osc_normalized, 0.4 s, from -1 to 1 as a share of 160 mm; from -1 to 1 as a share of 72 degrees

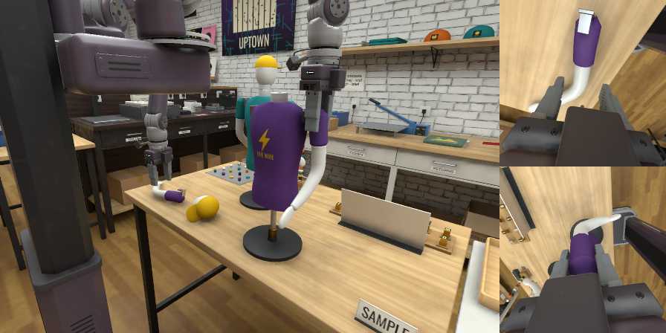R 321 -319 355, 0 0 -100, -100 -5 0, 39. L 226 284 81, -1 -1 -100, -95 -30 1, 59. Base. Camera -197 -635 441, 67 68 -30, 72 -70 2

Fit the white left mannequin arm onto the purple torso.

[-0.004, -0.003, 0.002, 0.002, -0.002, -0.006, -0.29, 0.003, 0.018, -0.091, 0.000, 0.000, 0.000, -0.25, 0.000, 0.000, 0.000]
